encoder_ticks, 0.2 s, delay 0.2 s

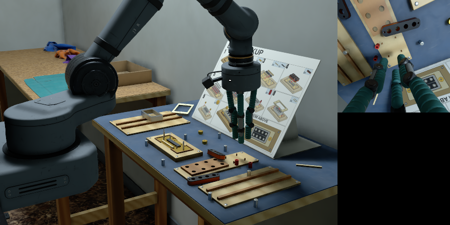R joints -29 38 31 100 -13 52 -43, 590 19 76, 7 0 -100, -33 94 -2, 24. Torso joints 731. Base. Camera -104 -839 493, 46 83 -31, 88 -48 -1
1719,2478,2401,3186,1904,2645,1562,24,731,0,0,2048

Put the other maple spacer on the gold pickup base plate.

1821,2426,2534,2928,1847,2815,1803,24,731,0,0,2048
